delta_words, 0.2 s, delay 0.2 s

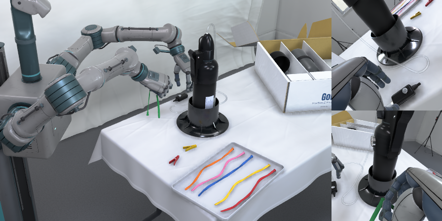R -17 845 1515, 5 88 46, 99 0 -10, 0, tips 17 40 104, 20 53 102, 6 33 76, -8 29 69, -17 31 61. L 80 949 1748, -3 100 -3, -69 0 73, 43, tips 15 -18 122, 21 -77 123, 4 -77 123, -12 -78 120, -27 -80 107. Camera 1007, 0 52 85, 100 -1 0

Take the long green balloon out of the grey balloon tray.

R left 11 down 41 near 51 tipaway 0t501503499i500498499m500500501r500500499l500500501 L right 0 open 1t500500500m500500500r500500500l500500500
